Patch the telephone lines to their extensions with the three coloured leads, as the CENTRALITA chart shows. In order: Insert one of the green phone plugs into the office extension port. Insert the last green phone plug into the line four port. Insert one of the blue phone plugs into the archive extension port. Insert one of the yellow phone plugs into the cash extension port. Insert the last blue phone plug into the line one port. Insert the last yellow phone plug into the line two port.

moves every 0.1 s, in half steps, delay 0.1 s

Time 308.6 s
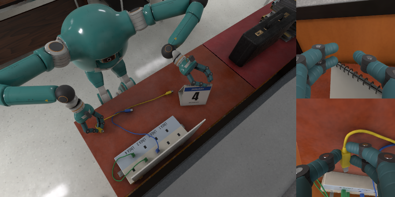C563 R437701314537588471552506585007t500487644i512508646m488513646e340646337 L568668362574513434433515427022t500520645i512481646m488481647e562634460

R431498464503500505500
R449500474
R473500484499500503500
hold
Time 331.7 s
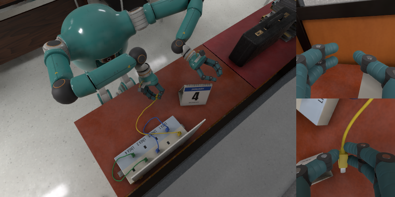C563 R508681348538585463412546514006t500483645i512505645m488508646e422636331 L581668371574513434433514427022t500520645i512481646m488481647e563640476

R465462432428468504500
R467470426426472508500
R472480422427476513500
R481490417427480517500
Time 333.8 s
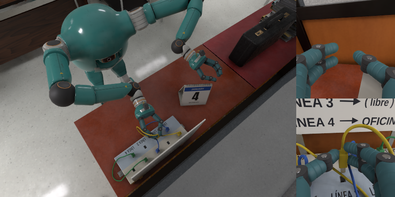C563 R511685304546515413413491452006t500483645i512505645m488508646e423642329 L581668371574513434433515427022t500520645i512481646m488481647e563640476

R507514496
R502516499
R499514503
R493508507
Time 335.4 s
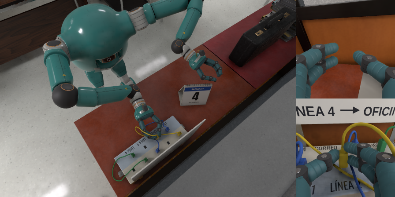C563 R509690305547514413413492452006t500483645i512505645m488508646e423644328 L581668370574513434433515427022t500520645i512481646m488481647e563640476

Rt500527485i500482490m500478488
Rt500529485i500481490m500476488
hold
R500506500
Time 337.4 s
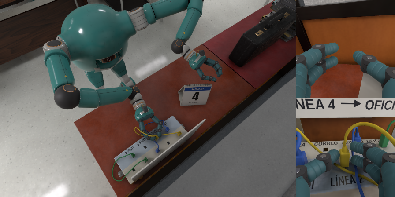C563 R509693305547514413413492451018t500481645i512516647m488517646e424646328 L581668371574513434433515427022t500520645i512481646m488481647e563640476

hold
hold
R494494509t500501500i500499500
R486488522t500505499i500496499m500497499
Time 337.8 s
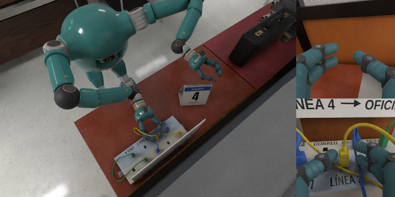C563 R509693305547514413413492452024t500480645i512519647m488522646e424646328 L581668370574513434433515427022t500520645i512481646m488481647e563640476

R478478539t500509497i500493498m500493498
R471468553t500510497i500492498m500492498
R466450564t500496501i500503501m500499501e493454512
R464434569e499428527
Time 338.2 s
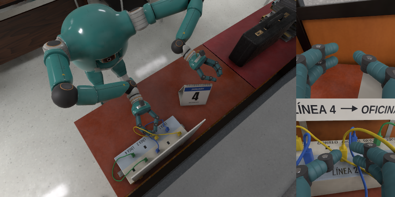C563 R504687314547514413413492451009t500488643i512513645m488516645e422639329 L581668370574513434433515427022t500520645i512481646m488481647e563640476

R465430567e494426528
R464436558
R470448542
R479462530
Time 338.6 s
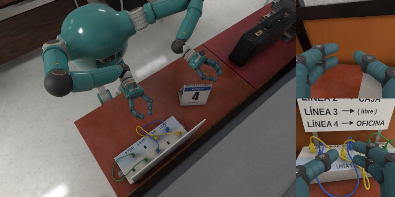C563 R497675326547514413413492451021t500481645i512518647m488518646e421629334 L581668371574513434433514427022t500520645i512481646m488481647e563640476

R489476519
R496490508
hold
hold
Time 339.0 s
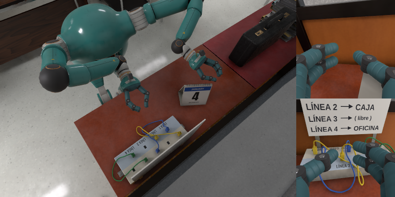C563 R493669331547514413413491452021t500480645i512518647m488518646e419625335 L581668371574513434433515427022t500520645i512481646m488481647e563640476

hold
hold
hold
hold
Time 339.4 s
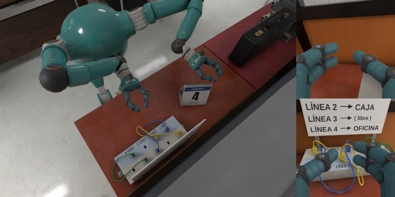C563 R493669331547514413413492452021t500480645i512518647m488518646e419625335 L581668370574513434433515427022t500520645i512481646m488481647e563640476

hold
hold
hold
hold
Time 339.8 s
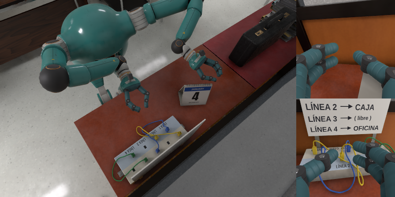C563 R493669331547514413413492452021t500480645i512518647m488518646e420625335 L581668370574513434433515427022t500520645i512481646m488481647e563640476

done
